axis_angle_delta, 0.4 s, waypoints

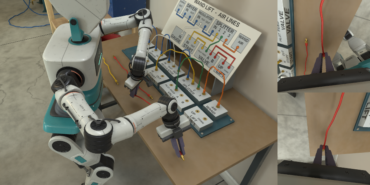R 515 -347 875, 28 -15 -95, 89 42 20, 12. L 302 25 875, -12 28 -95, -59 -79 -16, 12. Base. Camera 344 -983 1783, -1 75 -67, 100 2 0

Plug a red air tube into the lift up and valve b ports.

right position: 4.4 6.7 2.8; rotation: 0.96 0.01 -0.27 25.7; gripper: 0.0
left position: 7.6 1.0 2.8; rotation: -0.32 -0.94 0.10 23.9; gripper: 0.0
base: 0.0 0.0 0.0
